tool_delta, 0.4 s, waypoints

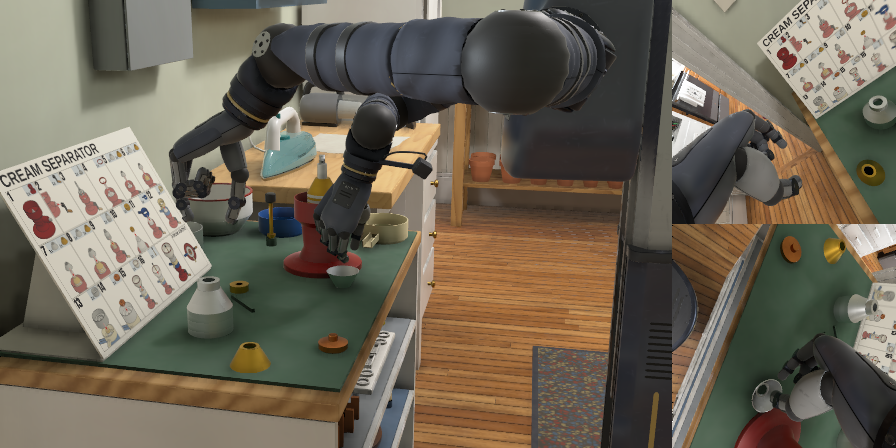R 22 431 1359, 3 84 54, -54 47 -70, 7, tips 15 31 124, 16 62 125, 6 43 75, -10 41 66, -21 39 59. L -159 269 1008, 0 100 0, 98 0 -22, 26, tips 15 -19 124, 15 -76 126, 6 -43 74, -10 -40 66, -22 -39 60. Base. Camera 517, 0 27 96, 100 0 0

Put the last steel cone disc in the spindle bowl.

R502482513466514535501t500500500i500501500m500500500r500500500l501500499 L497503500500500500499t500500500i500500500m500500500r500500500l500500500 B500500500
